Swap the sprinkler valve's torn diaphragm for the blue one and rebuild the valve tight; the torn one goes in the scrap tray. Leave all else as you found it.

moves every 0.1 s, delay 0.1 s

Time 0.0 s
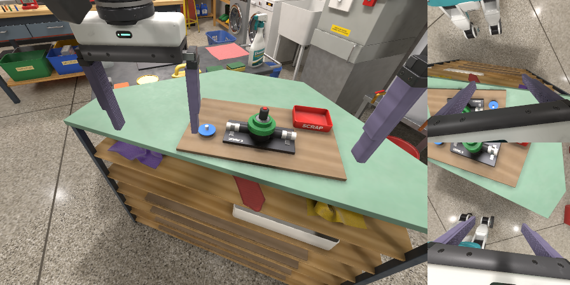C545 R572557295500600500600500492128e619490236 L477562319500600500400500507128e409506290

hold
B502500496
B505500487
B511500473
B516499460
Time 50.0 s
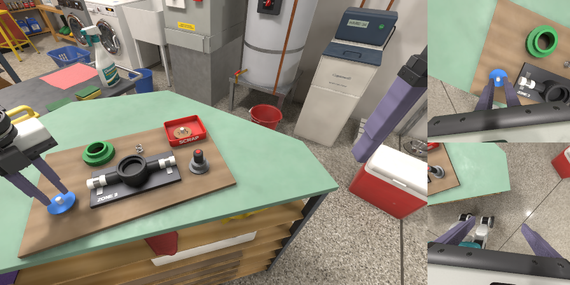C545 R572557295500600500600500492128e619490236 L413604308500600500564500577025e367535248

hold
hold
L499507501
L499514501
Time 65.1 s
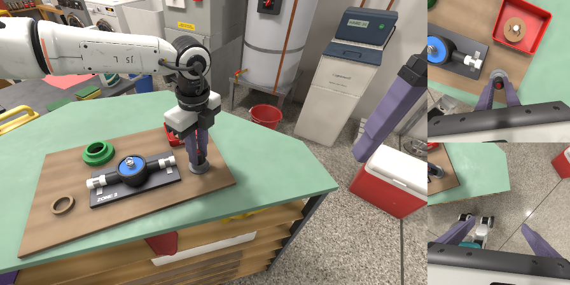C545 R572557295500600500600500492128e619490236 L492605337500600500564500577025e427522302

L485467497
L474465494
L463471491
L454480489
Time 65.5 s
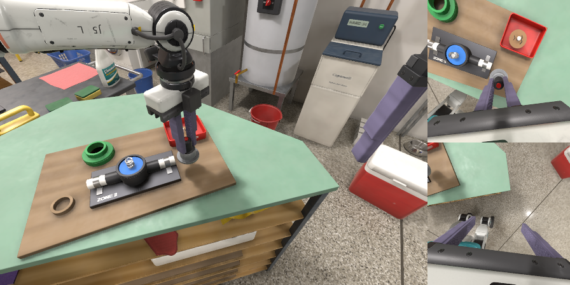C545 R572557295500600500600500492128e619490236 L484591336500600501564499577025e421516299

L450486488
L450488488
L453490489e464499476
L458494490e470499477
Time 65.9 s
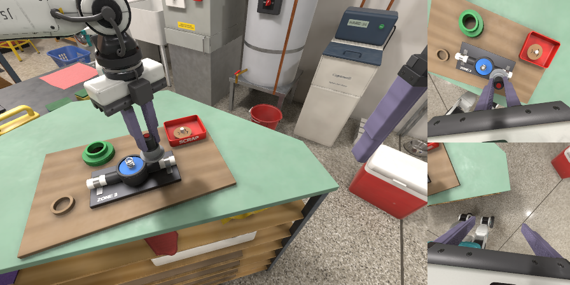C545 R572557295500600500600500492128e619490236 L463585331501600501564499577025e402514290

L469501493
L482506496
L492511499
L498513500
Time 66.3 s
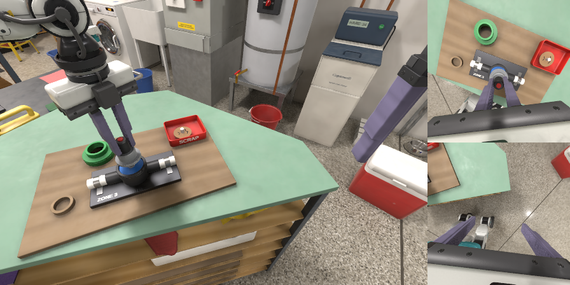C545 R572557295500600500600500492128e619490236 L451585328500600500564500577025e392515282

L500512500
L500509499
L500505499
L500502500
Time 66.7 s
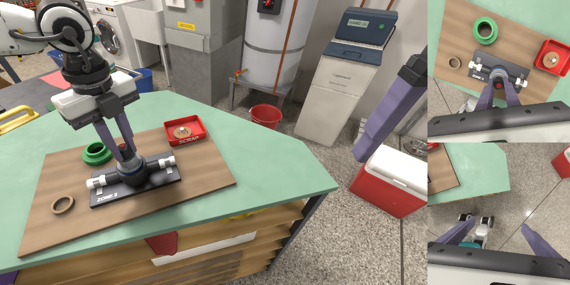C545 R572557295500600500600500492128e619490236 L451590328500600500564500577025e391517283

hold
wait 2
L501500500
L501501501
L500502501
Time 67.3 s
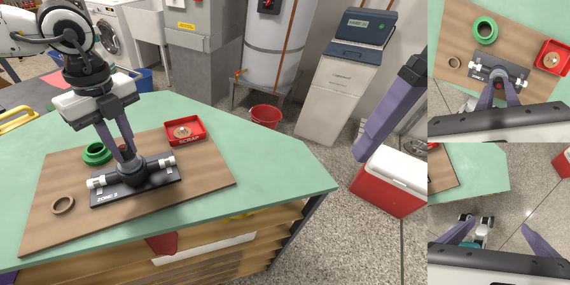C545 R572557295500600500600500492128e619490236 L451591328500600500564500577025e391518283

L500503500
L500503500
L500503500
L500502500
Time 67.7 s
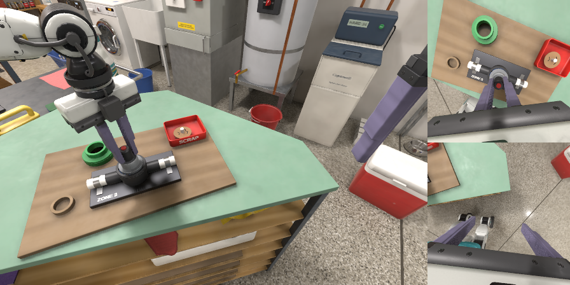C545 R572557295500600500600500492128e619490236 L451592328500600500564500577025e391518283

hold
hold
L500501500500500500513
hold
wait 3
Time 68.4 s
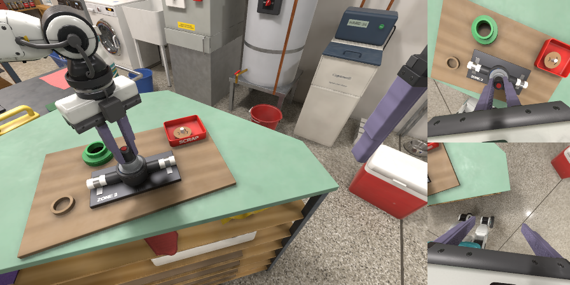C545 R572557295500600500600500492128e619490236 L451592328500600500564500577028e391518283

L500500500
L500493500
L500481500
L496471502
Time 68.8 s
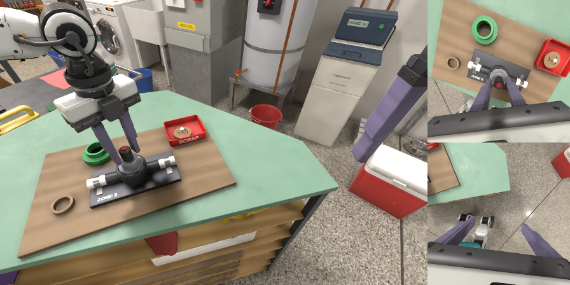C545 R572557295500600500600500492128e619490236 L451590328500600500564500577038e391518283

L491467505
L483473510500500500540
L473487516500500500540
L465502522500500500540
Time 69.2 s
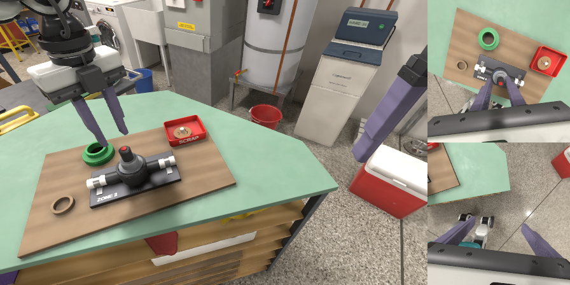C545 R572557295500600500600500492128e619490236 L445578331500600500564499577038e390515281

L460514524500500500540
L460522525500500501540e494510498
L460526524500500501540e496510500
L466530521501500500540e496512500
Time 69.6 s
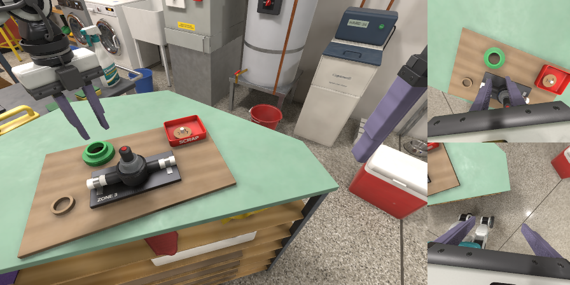C545 R572557295500600500600500493128e619490236 L429585342500600500564500577039e387519279

L474537516501500500540
L484537510501500501532
L493530505
L498519501
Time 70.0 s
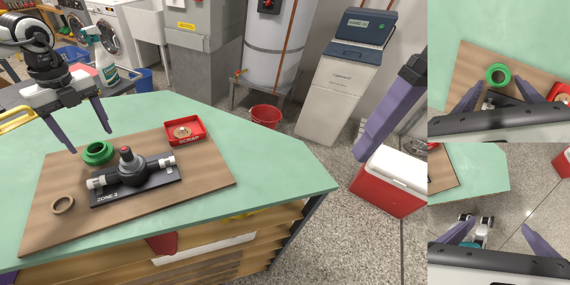C545 R572557295500600500600500492128e619490236 L419600348500600500564500577099e386525280

L500508500
L500501500500500500500
hold
hold
hold
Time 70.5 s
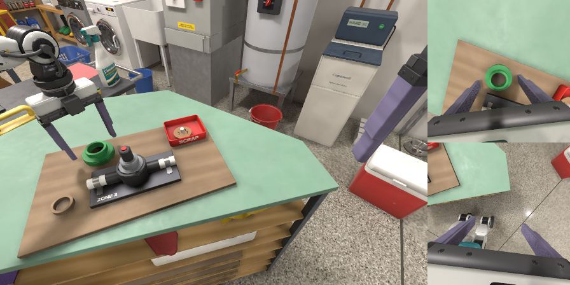C545 R572557295500600500600500492128e619490236 L418603348500600500564500577104e386527281

hold
L500508500
L500516500
L500519500
L500518500
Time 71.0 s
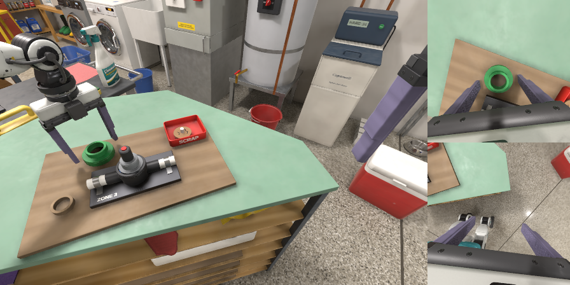C545 R572557295500600500600500492128e619490236 L418608348500600500564500577104e386528281

L500513500
L500508500
hold
L500501500
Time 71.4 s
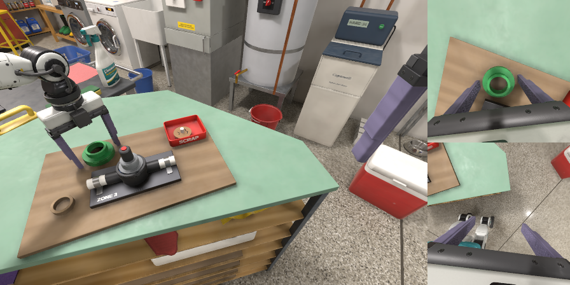C545 R572557295500600500600500492128e619490236 L418613348500600500564500577104e386530282

L500500500500500500462
hold
hold
hold
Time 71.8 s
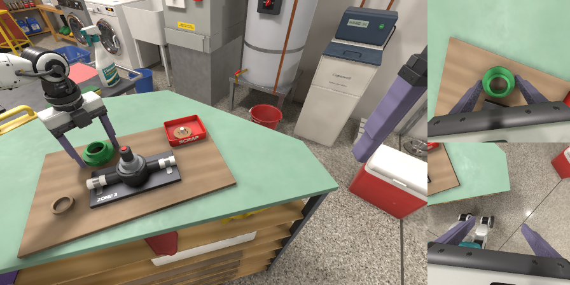C545 R572557295500600500600500492128e619490236 L418613348500600500564500577083e386530282

hold
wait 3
L500488500500496500500
L501474499500492500500
L506461497500489500500
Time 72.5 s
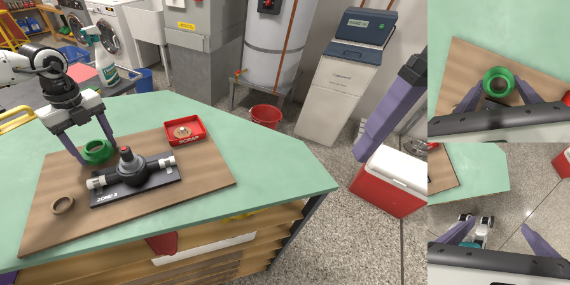C545 R572557295500600500600500492128e619490236 L418609348500600500561500579083e386529281

L511455493500487500500
L520455488500485500500e502479496
L528460482499485500500e504479497
L535467478499485500500e506482500
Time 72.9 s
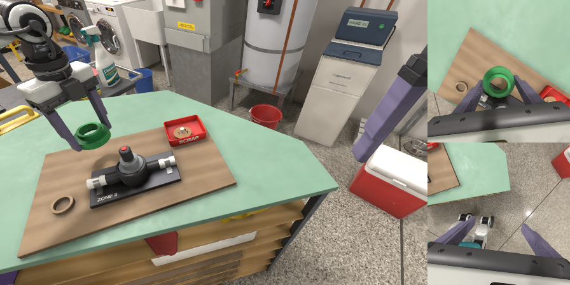C545 R572557295500600500600500492128e619490236 L425590344500600501543499590083e386522279

L539472477499485500500e508484502
L540477476499485500500e510484503
L539482476499485499500
L533497481500487499500
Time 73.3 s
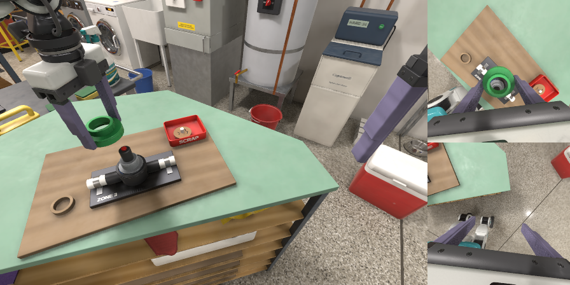C545 R572557295500600500600500492128e619490236 L442579334499600501522500598083e389515279

L524513486500489499500
L514530491499489499500
L506538496499489499500
L502533499500491500500
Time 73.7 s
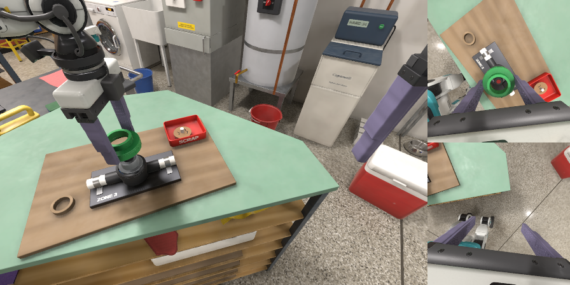C545 R572557295500600500600500492128e619490236 L451586328500600500504500600083e392514282

L500524500500493500500
L500517500
L500514500
L500507500
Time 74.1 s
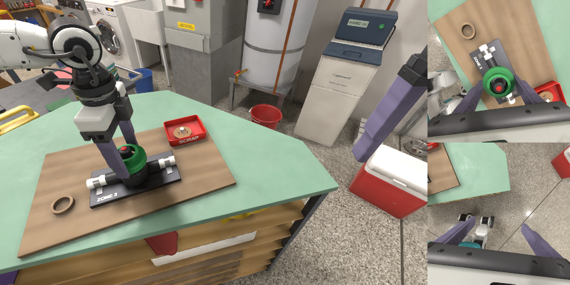C545 R572557295500600500600500492128e619490236 L451597328500600500495500600083e392518283

L500502499
hold
hold
hold
L500500501500498500500
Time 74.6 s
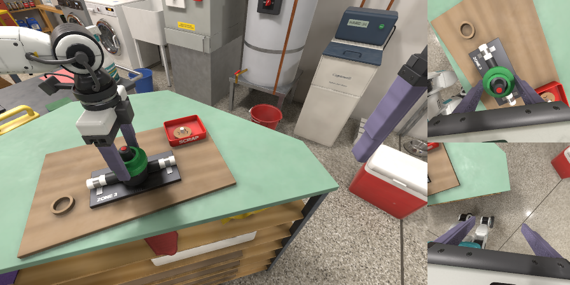C545 R572557295500600500600500492128e619490236 L451598328500600500496500600083e392519284

L500501501500496500500
L500503501500495500500
L500504500500495500500
L500504500500496500500
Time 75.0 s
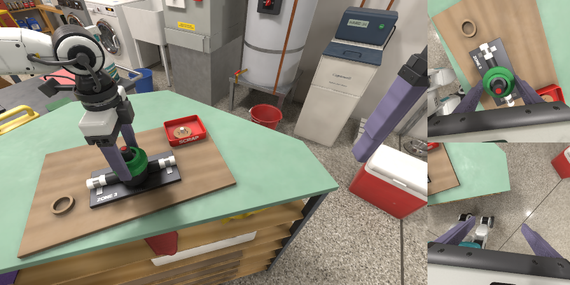C545 R572557295500600500600500492128e619490236 L451599328500600500490500599083e392519284

L500504500500496500500
hold
L500501500500499500500
hold
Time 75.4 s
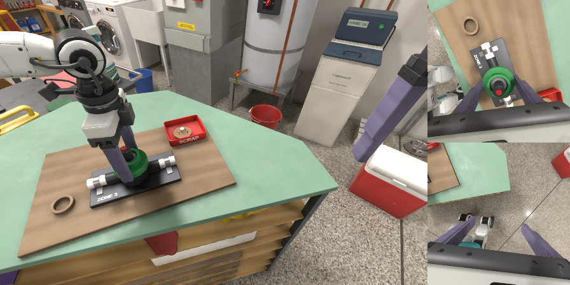C545 R572557295500600500600500492128e619490236 L451600328500600500485500599083e392520284

hold
L500501501500523500500e500499500
L500501501500546500500
L500502501500555500500
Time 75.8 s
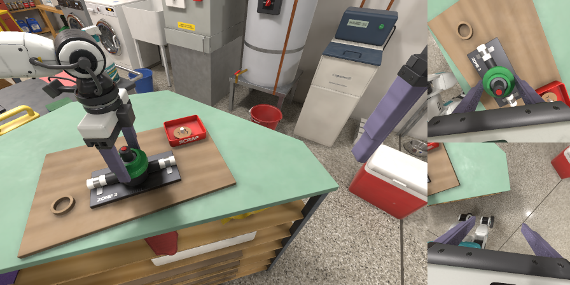C545 R572557295500600500600500493128e619490236 L451600328500600500508500600083e392520284

L500502501500556500500
L500502501500556500500e499503500
L500502501500556500500
L500502501500556500500
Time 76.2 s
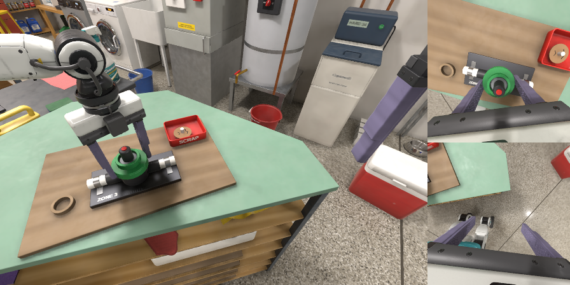C545 R572557295500600500600500492128e619490236 L451600328500600500579500561083e391521284

L500502501500556500500
L500502501500556500500e499503500
L500502501500556500500
L501502501500556500500
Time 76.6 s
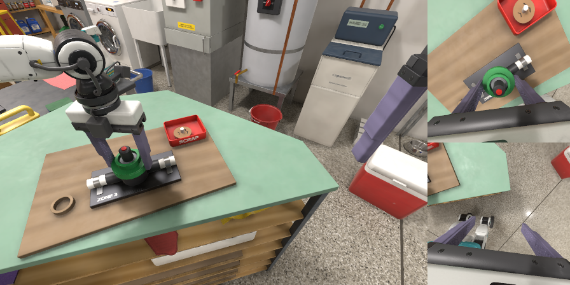C545 R572557295500600500600500492128e619490236 L451600328500600500598500482083e391523284

L501502501500556500500
L501502501500556500500e500503501
L501502501500556500500
L501502501500556500500
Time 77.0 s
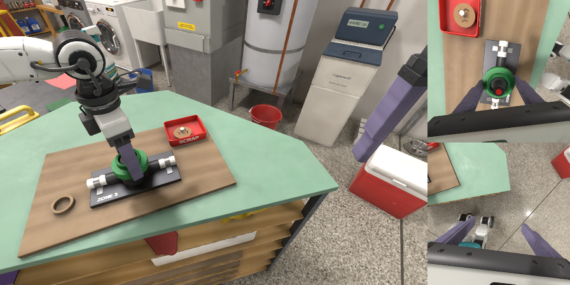C545 R572557295500600500600500492128e619490236 L451600328500600500552500415083e390525284

L501502501500556500500e501501501
L501501501500555500500
L501502500500555500500
L501502500500556500500
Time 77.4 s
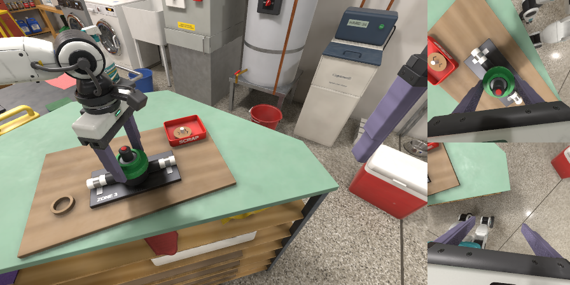C545 R572557295500600500600500492128e619490236 L451600328500600500472500404083e390526284

L501502500500556500500
L501501500500556500500e501500501
L501501500500556500500
L501502500500556500500
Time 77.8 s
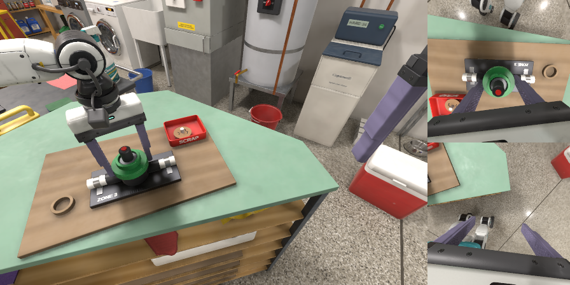C545 R572557295500600500600500493128e619490236 L451600328500600500410500457083e390527285

L501501500500556500500
L501501500500556500500
L500501500500552500500e500501500
L500501500500532500500
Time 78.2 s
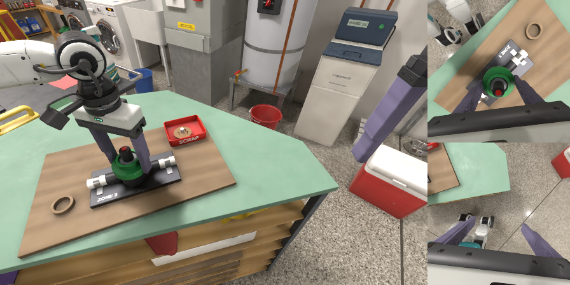C545 R572557295500600500600500492128e619490236 L451601328500600500407500538083e390529285

L500501500500511500500
hold
hold
L500501500500500500511
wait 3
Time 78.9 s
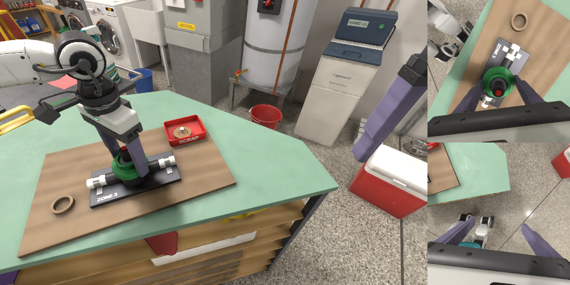C545 R572557295500600500600500492128e619490236 L451600328500600500416500555083e390529285

hold
hold
L500500500500496500500
L500500500500477500500
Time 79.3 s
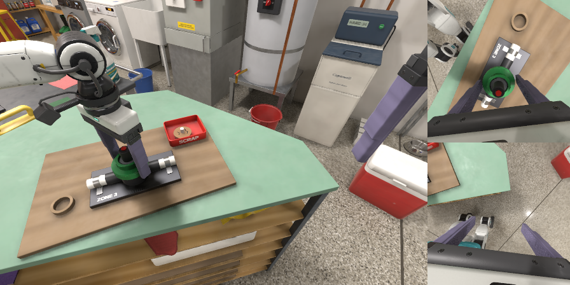C545 R572557295500600500600500492128e619490236 L451601328500600500416500554094e390529285

L500500500500456500500
L500500500500447500500e501495500
L500500500500445500500
L500499500500445500500
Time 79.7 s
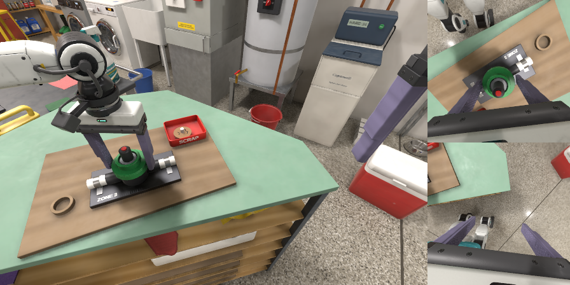C545 R572557295500600500600500493128e619490236 L451601328500600500400500493094e390528285

L500500500500445500500
L500500501500445500500
L500500501500445500500e500496499
L501500500500445500500
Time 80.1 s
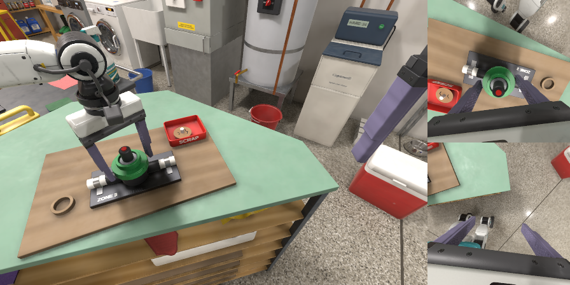C545 R572557295500600500600500492128e619490236 L451601328500600499439499421094e390528285

L501499500501445500500
L500500500500445500500
L499500500500445500500e500495499
L500500500500445500500
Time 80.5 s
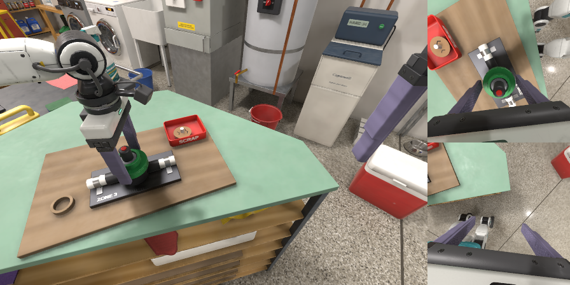C545 R572557295500600500600500492128e619490236 L451601328500600500517500402094e390526285

L501499500500445500500
L500500500500445500500
L500500500500445500500e500495499
L500500500501445500500
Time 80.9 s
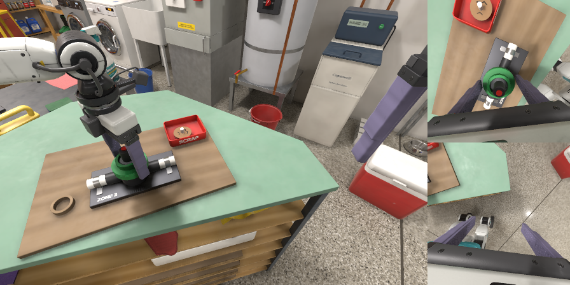C545 R572557295500600500600500492128e619490236 L451601328500600500585500447094e391525285

L500500500501445500500
L500500500500445500500e500497499
L500500500500445500500
L500500500500445500500e502494500
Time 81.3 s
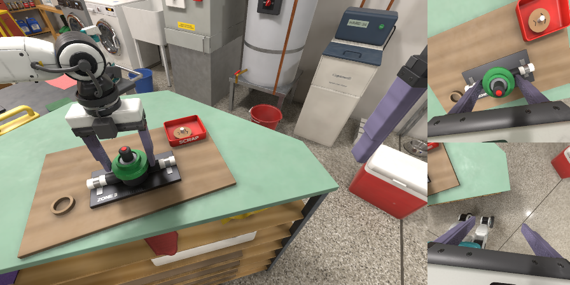C545 R572557295500600500600500492128e619490236 L451601328500600500596500527094e391523284

L500500500500445500500
L500500500500445500500
L500500500500445500500
L500499500500446500500e501494499
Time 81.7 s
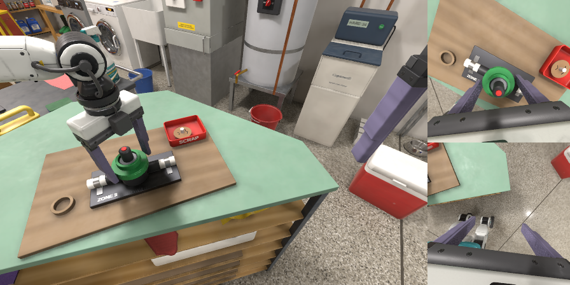C545 R572557295500600500600500492128e619490236 L451601328500600500545500590094e391521284

L500499500500449500472
L500500500500468500500
L500500500500489500500
hold
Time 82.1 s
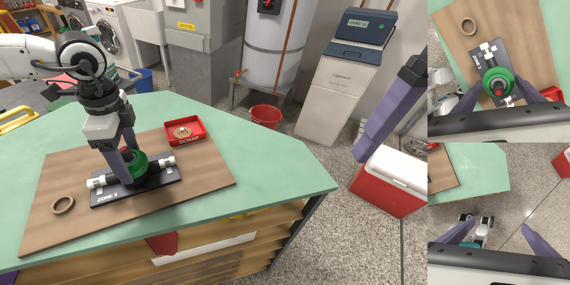C545 R572557295500600500600500492128e619490236 L451601328500600500487500599082e392520284

hold
hold
L500500500500504500500
L500500500500523500500
L500500500500544500500
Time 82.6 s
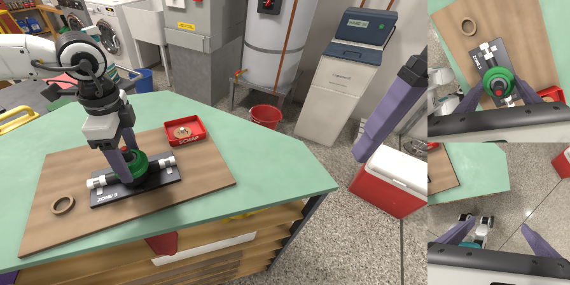C545 R572557295500600500600500492128e619490236 L451601328500600500493500600082e392520284

L500500501500554500500e499502500
L500500501500555500500
L500500501500555500500
L500500501500555500500
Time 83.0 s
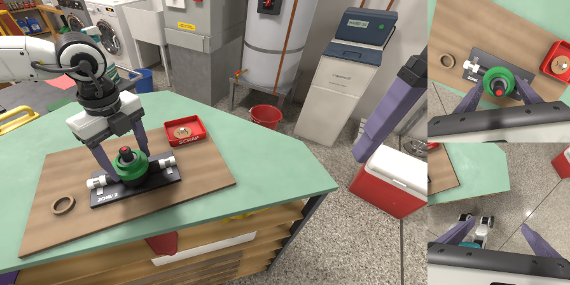C545 R572557295500600500600500492128e619490236 L451601328500600500567500574082e391521284

L500500501500555500500e499503500
L500500501500555500500
L500500501500555500500
L500500501500555500500e501502501
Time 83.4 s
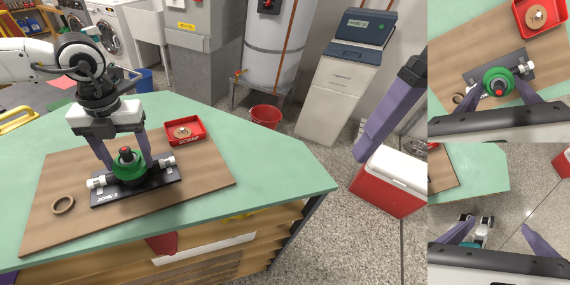C545 R572557295500600500600500492128e619490236 L451601328500600500600500500082e391523284

L501500501500556500500
L501500501500556500500
L501500501500555500500
L501500501500555500500e501500501
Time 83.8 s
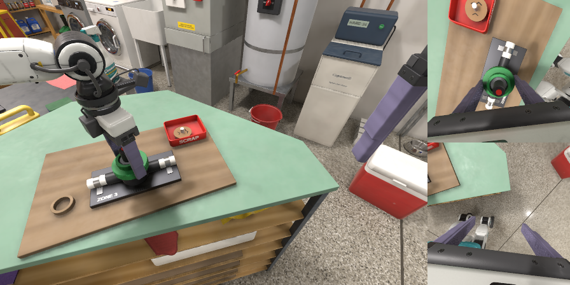C545 R572557295500600500600500492128e619490236 L451601328500600500567500426082e390525284

L501500501500555500500
L501500501500555500500
L501500501500555500500
L501500500500556500500
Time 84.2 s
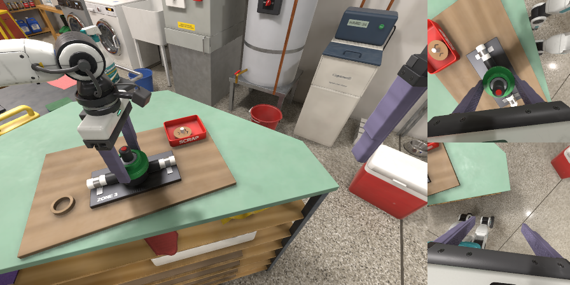C545 R572557295500600500600500492128e619490236 L451601328500600500490500400082e390526284

L501500500500556500500e501501501
L501500500500555500500
L501500500500555500500
L501500500500555500500
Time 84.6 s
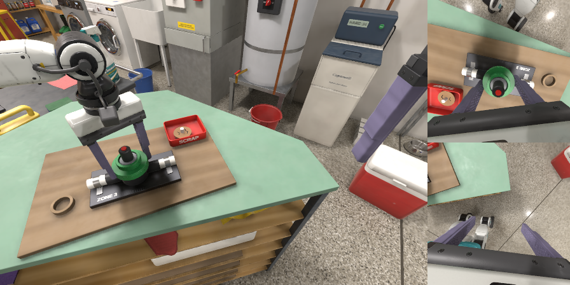C545 R572557295500600500600500492128e619490236 L451601328500600500419500441082e390527285

L501500500500555500500e501501501
L501500500500555500500
L501500500500556500500
L500500500500552500500
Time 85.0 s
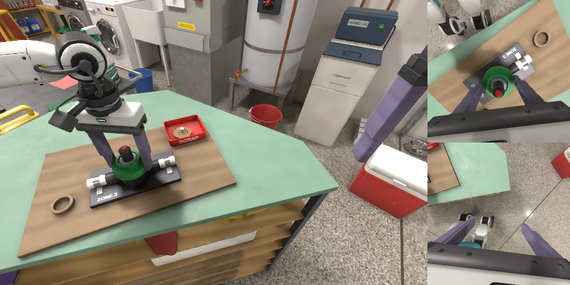C545 R572557295500600500600500492128e619490236 L451601328500600500402500520082e390528285

L500500500500532500500e499499499
L500500500500511500500
hold
hold
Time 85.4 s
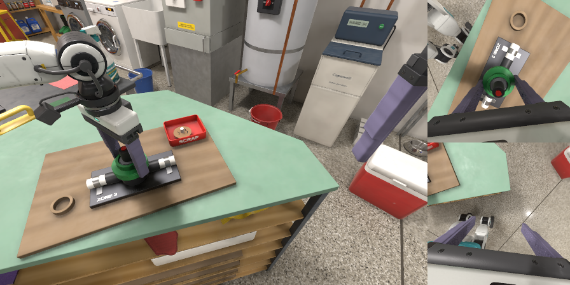C545 R572557295500600500600500492128e619490236 L451601328500600500417500556082e390529285

L500500500500500500511
hold
hold
hold
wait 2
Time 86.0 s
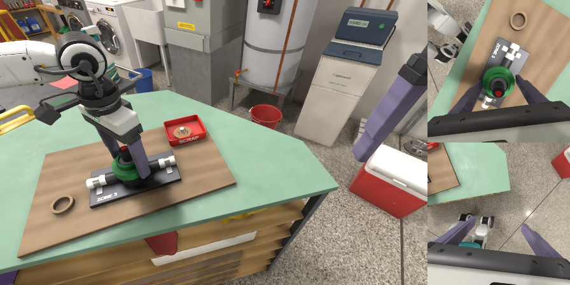C545 R572557295500600500600500492128e619490236 L451601328500600500417500556093e390529285

L500500500500496500500
L500500500500477500500
L500500500500456500500
L500500500500446500500
